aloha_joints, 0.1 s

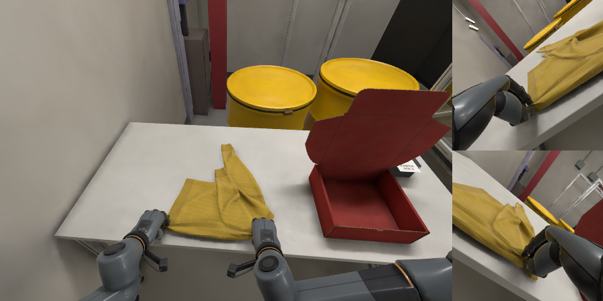R joints 41 49 -105 123 -21 -82 115, 388 -56 25, 24 1 -97, 97 2 24, 0, tips 16 44 121, 24 57 125, 6 58 125, -13 52 121. L joints -32 52 -32 126 -33 -40 76, 376 245 24, 24 1 -97, -97 -3 -24, 0, tips 19 -44 122, 25 -60 125, 6 -57 125, -13 -52 121. Torso joints 712. Base. Head 7 46. Camera 130 10 669, 69 8 -72, 12 -99 0
[-0.559, 0.903, -0.558, 2.194, -0.580, -0.706, 1.330, 0.00, 0.019, -0.044, 0.122, 0.025, -0.060, 0.125, 0.006, -0.057, 0.125, -0.013, -0.052, 0.121, 0.723, 0.852, -1.829, 2.138, -0.369, -1.439, 2.007, 0.00, 0.016, 0.044, 0.121, 0.024, 0.057, 0.125, 0.006, 0.058, 0.125, -0.013, 0.052, 0.121, 0.712, 0.000, 0.000, 0.000, 0.119, 0.800]

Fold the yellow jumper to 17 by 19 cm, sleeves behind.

[-0.560, 0.903, -0.557, 2.194, -0.581, -0.706, 1.330, 0.00, 0.019, -0.055, 0.116, 0.024, -0.048, 0.121, 0.006, -0.052, 0.122, -0.013, -0.055, 0.121, 0.723, 0.852, -1.829, 2.139, -0.369, -1.440, 2.007, 0.00, 0.020, 0.066, 0.110, 0.023, 0.040, 0.118, 0.006, 0.049, 0.120, -0.013, 0.052, 0.121, 0.712, 0.000, 0.000, 0.000, 0.119, 0.800]
